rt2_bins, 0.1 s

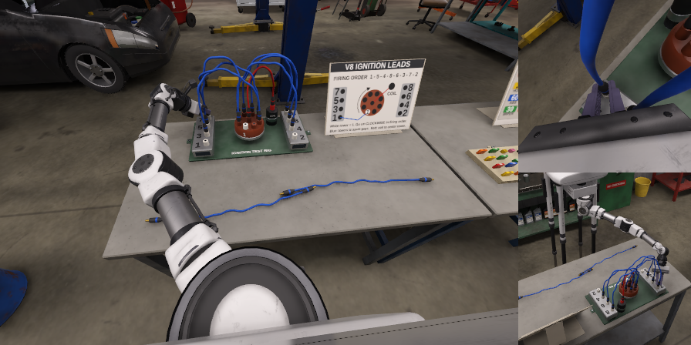R 1020 153 103, 56 -47 -68, -64 -77 1, 15. Base. Head -6 52. Camera 243 -8 611, 61 -6 -79, -11 -99 0

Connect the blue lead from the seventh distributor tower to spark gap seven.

0 128 128 125 128 128 128 254 128 128 128 128 128
